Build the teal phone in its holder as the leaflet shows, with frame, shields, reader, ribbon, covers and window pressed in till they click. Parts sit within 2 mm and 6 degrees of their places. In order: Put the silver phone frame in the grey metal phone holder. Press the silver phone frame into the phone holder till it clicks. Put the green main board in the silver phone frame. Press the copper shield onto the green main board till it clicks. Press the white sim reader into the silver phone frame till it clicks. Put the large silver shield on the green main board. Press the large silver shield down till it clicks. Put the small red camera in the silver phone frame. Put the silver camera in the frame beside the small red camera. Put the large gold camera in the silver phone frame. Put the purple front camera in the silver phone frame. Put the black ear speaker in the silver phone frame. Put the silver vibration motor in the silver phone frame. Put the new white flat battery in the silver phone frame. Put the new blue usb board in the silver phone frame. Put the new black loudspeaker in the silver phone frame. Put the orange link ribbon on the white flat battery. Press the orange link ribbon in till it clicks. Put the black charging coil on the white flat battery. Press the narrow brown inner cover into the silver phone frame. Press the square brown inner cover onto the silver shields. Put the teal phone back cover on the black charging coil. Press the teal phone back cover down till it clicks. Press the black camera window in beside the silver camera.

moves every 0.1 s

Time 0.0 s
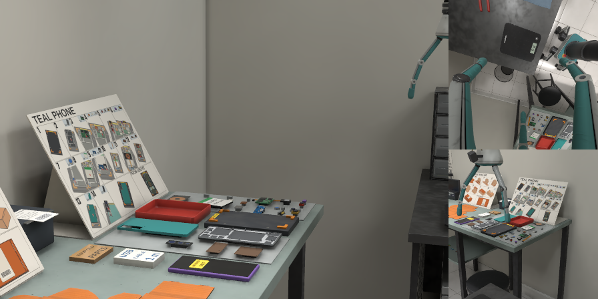C511 R647549697500600500448500414175t500404700i583548700m417548700e724432680

R500499498
B503501506
B511504521
B520509538
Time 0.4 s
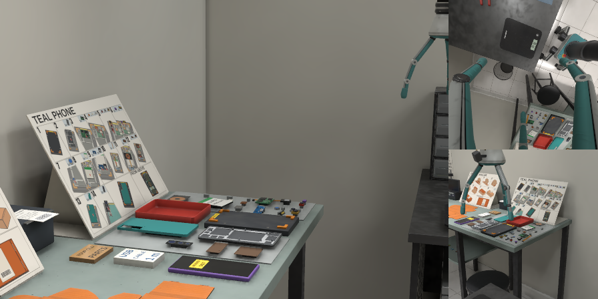C511 R640549697499600500452500412175t500404700i583548700m417548700e718432683

B527512551
B529514556
B528513553
B522509541
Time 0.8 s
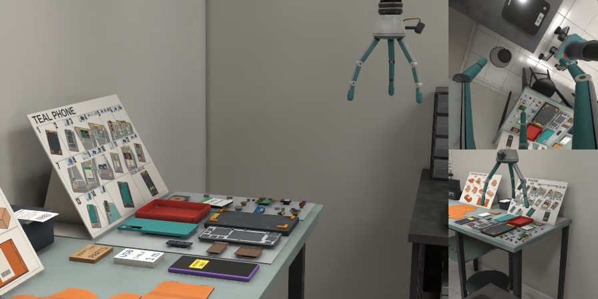C511 R603549693501600500467500406175t500404700i583548700m417548700e685432691

B512504523
hold
hold
hold
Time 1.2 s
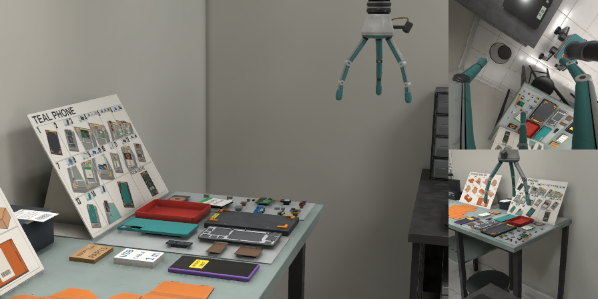C511 R599548692500600500469500405175t500404700i583548700m417548700e677432693

hold
hold
hold
hold
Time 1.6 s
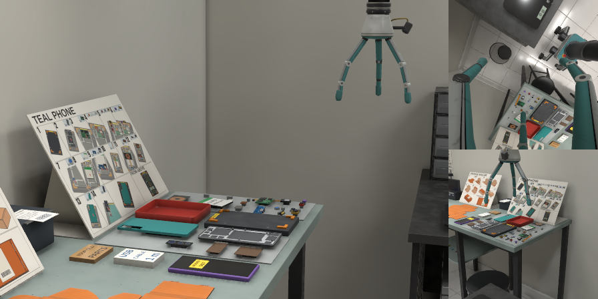C511 R599549692500600500469500405175t500404700i583548700m417548700e677433693

hold
hold
hold
hold
Re509516506
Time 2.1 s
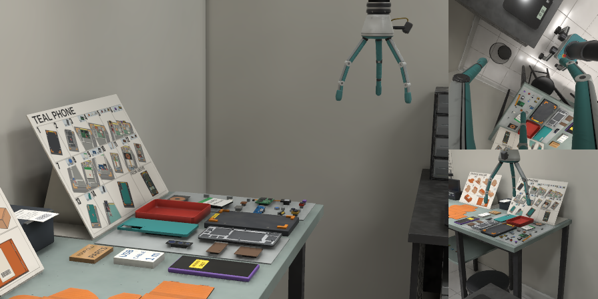C511 R599549692500600500469500405175t500404700i583548700m417548700e677432693

Re514529510
Re518540513
Re516541512
Re514539510
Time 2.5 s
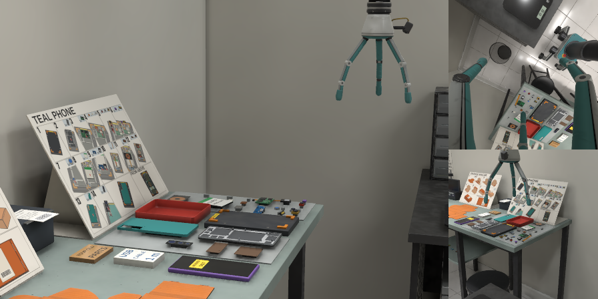C511 R599549692500600500469499405175t500404700i583548700m417548700e682443696

Re512538509
Re510534507
Re508531506
Re505526504
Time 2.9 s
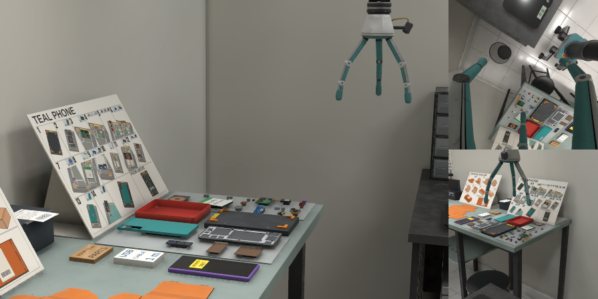C511 R599549692500600500469500405175t500404700i583548700m417548700e685454699

Re504523503
Re505523503
Re505520502
Re504517501
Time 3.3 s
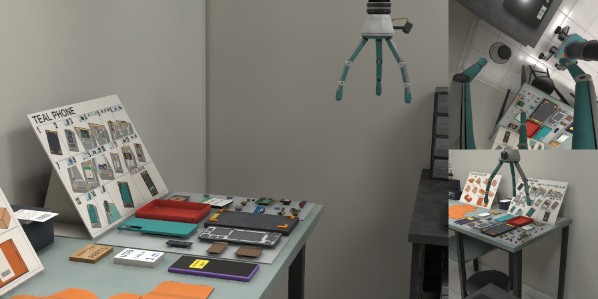C511 R599549692500600500469500405175t500404700i583548700m417548700e686462700

Re503516501
Re503516501
hold
Re503510500
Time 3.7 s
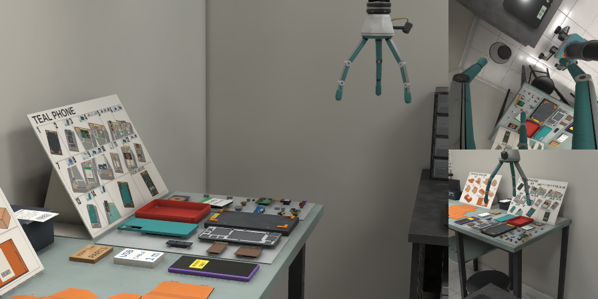C511 R599549692500600500469500405175t500404700i583548700m417548700e687467700

Re503511500
Re503512500
Re503511500
hold
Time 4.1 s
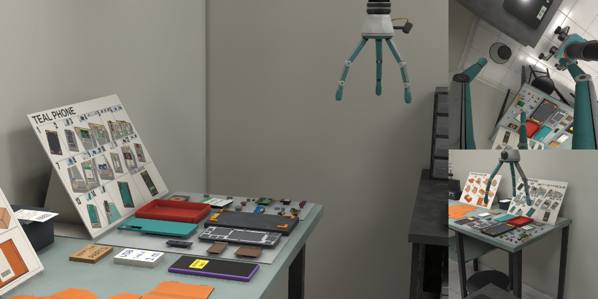C511 R599549692500600500469500405175t500404700i583548700m417548700e687471700

hold
hold
hold
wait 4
R499498496t500504500i496498500m504498500
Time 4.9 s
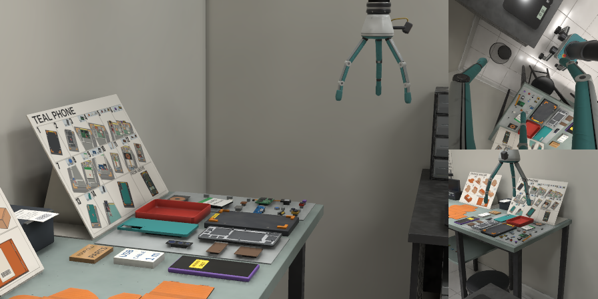C511 R599549692500600500469500405175t500404700i583548700m417548700e687472700

R496497493t500510500i491495500m509495500
R491496488t500512500i490494500m510494500
R487494484t500511500i491494500m509494500
R481493478t500511500i491495500m510495500
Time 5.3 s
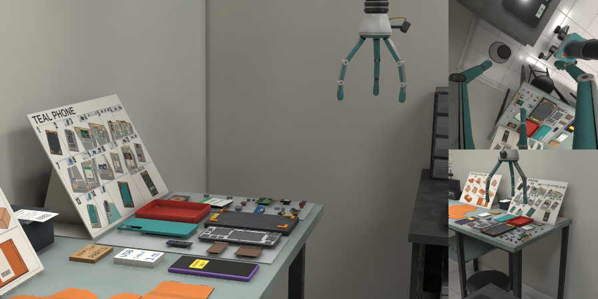C511 R596548690500600500469500405153t500417700i572541700m428541700e684473702

R476491473t500511500i490495500m510495500e471509508
R472490468t500511500i490495500m510495500e463508508
R468489463500501500500t500511500i490494500m509494500
R464488459t500510501i488493501m513492501
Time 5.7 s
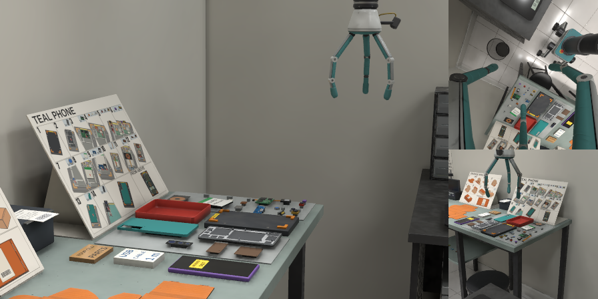C511 R587545681500600500469500405125t500431700i560535700m440535700e672476705

R461486456t500501500i500499500m500499500
R458485453t500502500i497498500m503498500e438500503
R456484450500501500500t500499499i502501499m497502499
R454483448
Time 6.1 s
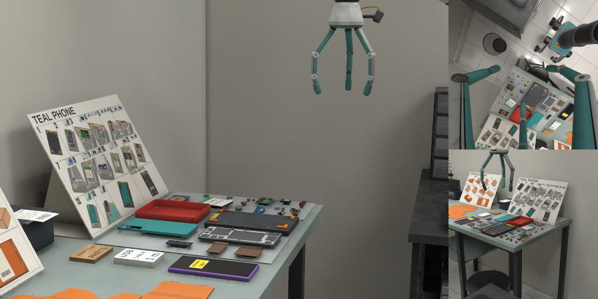C511 R575542669500600500468500405115t500435700i555532700m445532700e651478707

R453484447
R452484446
R451483445500501501500
R451483444
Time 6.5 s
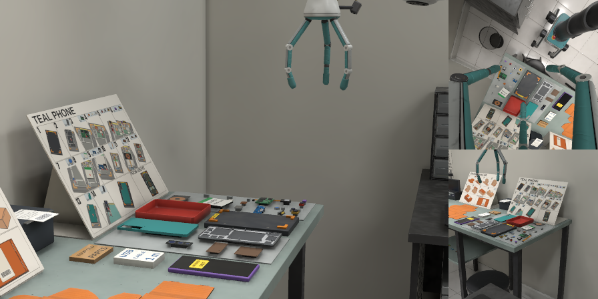C511 R558537653501600500467500406117t500435699i556532699m444533699e625478703

R451483444e442438471
R452483445e447428467
R452483447501501501500e450434463
R453485449501502501500
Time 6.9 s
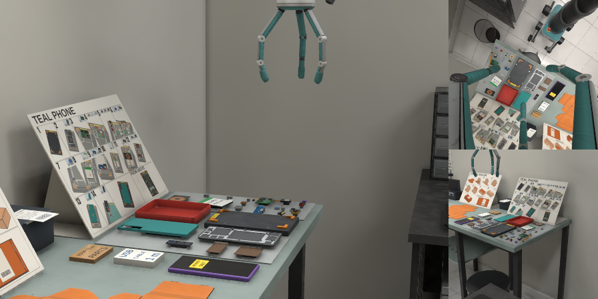C511 R540531634501600500467500406117t500435699i556532699m444533699e604462694

R455485452
R459485455
R462487457499501501500
R466488460
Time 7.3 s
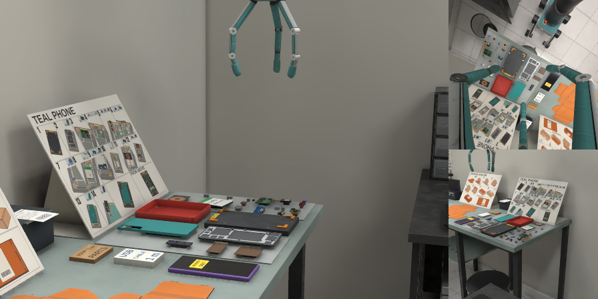C511 R524527620501600500465501406117t500435699i556532699m444533699e588456681

R469489464
R473490468
R478491473
R483494478
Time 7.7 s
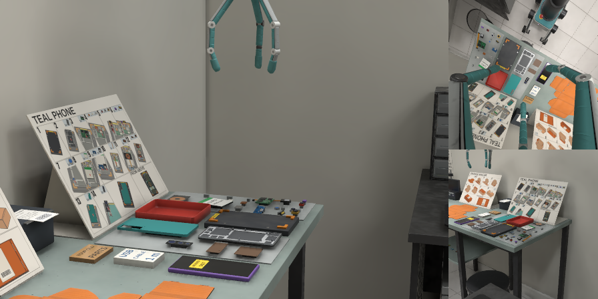C511 R514524610500600500465500406117t500435699i556532699m444533699e579455671

R488496484
R493499490
R497501494
R499502497
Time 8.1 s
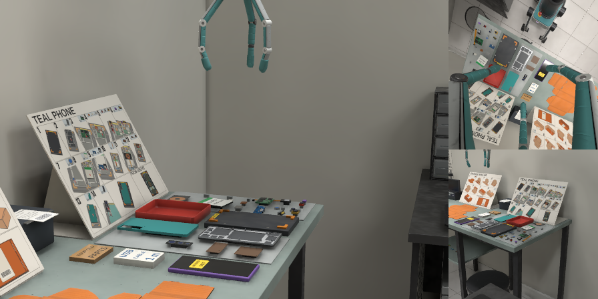C511 R511523607500600500465500406117t500435699i556532699m444533699e576455667

R500502498
hold
hold
hold
hold
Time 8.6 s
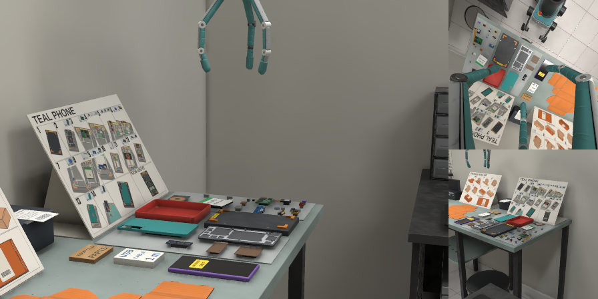C511 R510524607500600500465500406117t500435699i556532699m444533699e576455667

hold
R502498498
hold
R502498497
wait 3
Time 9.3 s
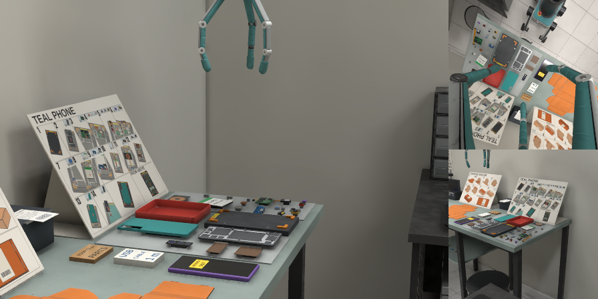C511 R511524606500600500465500406117t500435699i556532699m444533699e576455667

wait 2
R501502499e500503500
R501506499e500509500
R501512499e499516501
R501517498e499522501
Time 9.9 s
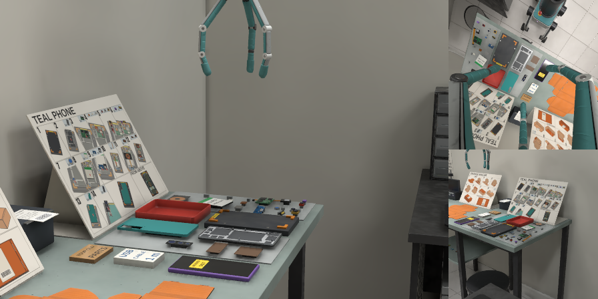C511 R511527606500600500465500406117t500435699i556532699m444533699e576457667

R501522498e499527501
R501527499e499532501
R501531499e498535501
R501534499e498537502
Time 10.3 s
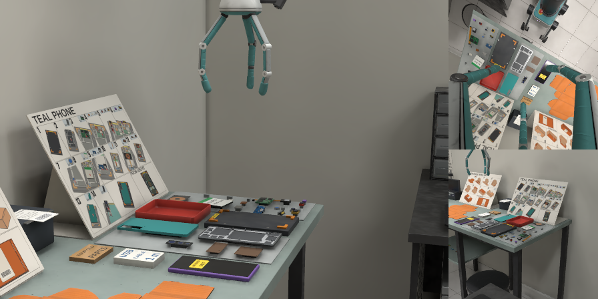C511 R511536606500600500465500406117t500435699i556532699m444533699e576466667

R501533498e498536502
R501531498e498534502
R501528498e498532502
R500526499e498530502
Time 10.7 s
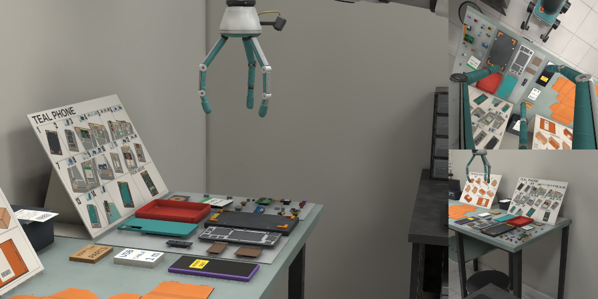C511 R511546606500600500465500406117t500435699i556532699m444533699e575477667

R500525499e498529501
R500526499e497530501
R501528499e497533502
R501529499e496534502
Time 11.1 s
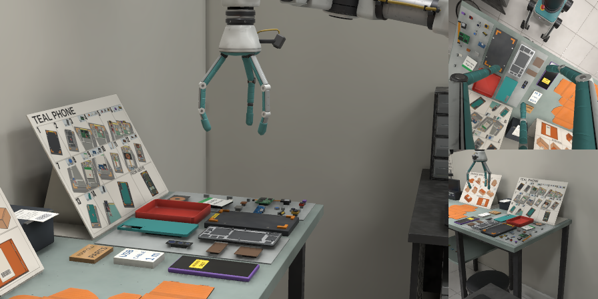C511 R511555606500600500465500406117t500435699i556532699m444533699e574487668

R501530499500500499500e496535503
R501529498e496534503
R501529498e495534503
R501530498e495534504
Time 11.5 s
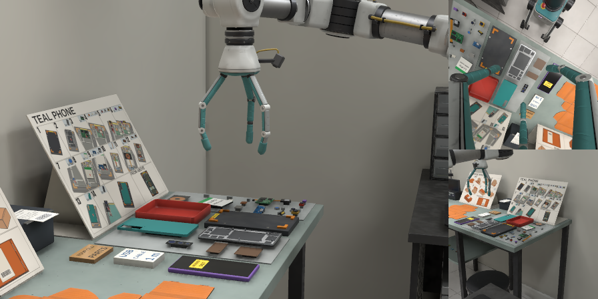C511 R511565606501600500465500406117t500435699i556532699m444533699e573498669

R501530499e495535505
R500530499e494535505
R500529499e494536505
R500527499e494533505
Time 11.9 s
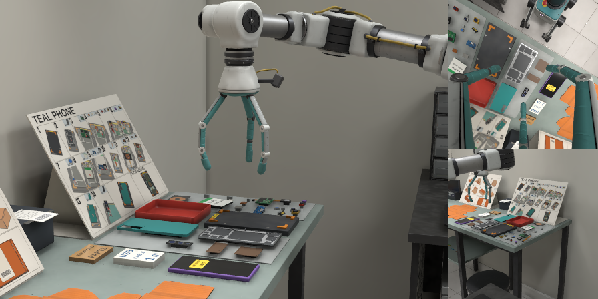C511 R510575606501600500465500406117t500435699i556532699m444533699e571509670

R501527499e494533505
R501524499e494529505
R501525499e493531505
R501527499e493532506
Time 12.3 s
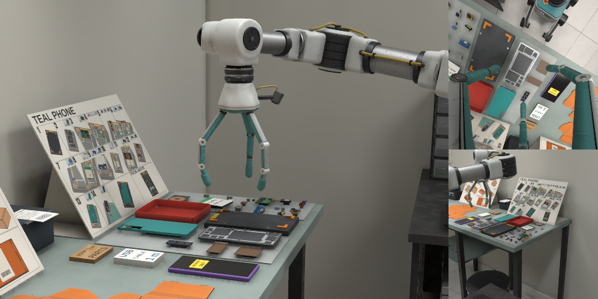C511 R511584606501600500465500406117t500435699i556532699m444533699e569518672

R501527499e492533506
R500526499e492534506
R501525498e492532506
R501524498e491532506
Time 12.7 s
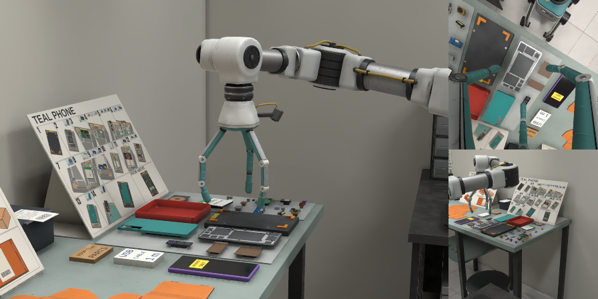C511 R510592606501600500465500406117t500435699i556532699m444533699e567529674

R501524498e491533506
R501522499e491532506
R501519499e491530506
R502514499e491526506
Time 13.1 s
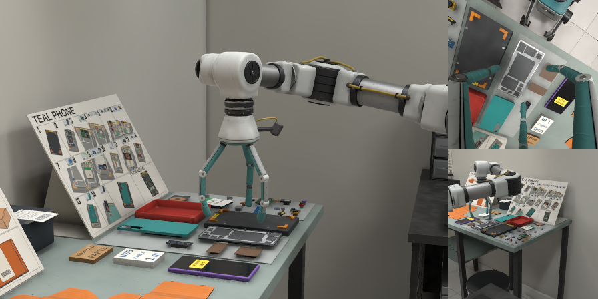C511 R511600606501600500465500406117t500435699i556532699m444533699e564538676

R502509498e493521504
R501503499501500501500e496512502
hold
hold
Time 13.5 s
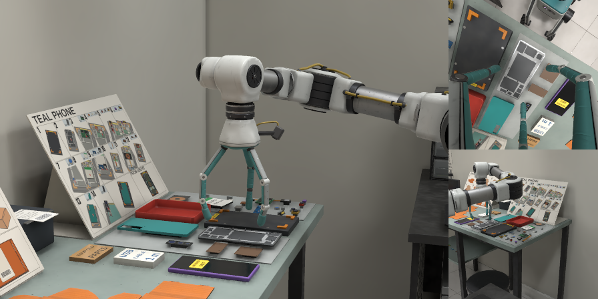C511 R511601606500600500465500406117t500435699i556532699m444533699e562543677

hold
hold
hold
hold
R500502499499499500500
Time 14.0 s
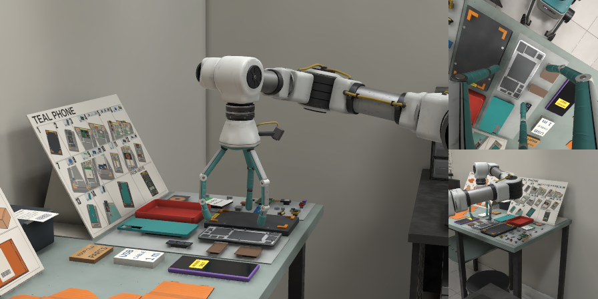C511 R511601606500600501465500406117t500435699i556532699m444533699e562543677

R499505499499498499500
R499512499
R499519499500498499500
R500525499
